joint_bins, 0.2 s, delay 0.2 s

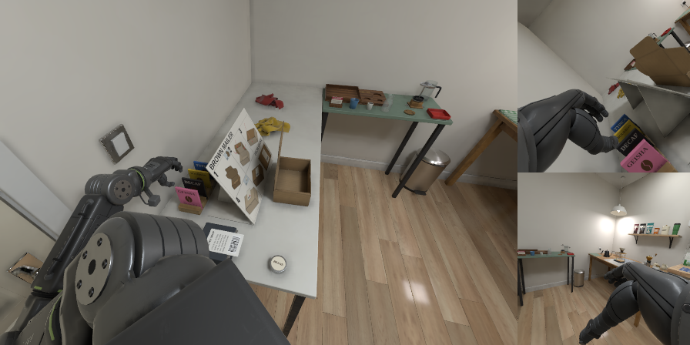R joints -35 43 33 131 69 -38 25, 415 -327 265, 42 55 -72, 91 -24 34, 81, tips 13 -10 103, 18 89 104, 3 90 105, -10 90 102, -24 88 86. L joints -50 11 75 127 66 -45 -16, 183 588 249, 37 29 -88, -76 -46 -46, 34, tips 13 -16 104, 18 -63 105, 3 -63 105, -10 -63 102, -23 -65 92. Torso joints 820. Base. Head 52 43. Camera 100 65 695, 45 58 -68, 79 -61 0

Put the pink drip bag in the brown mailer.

128 128 128 128 128 128 128 255 128 128 128 128 128 128 128 128 128 128 128 128 128 128 128 129 142 123 117 119 117 139 107 128 128 128 128 128 128 128 128 128 128 128 128 128 128 128 128 128 128 128 128 128
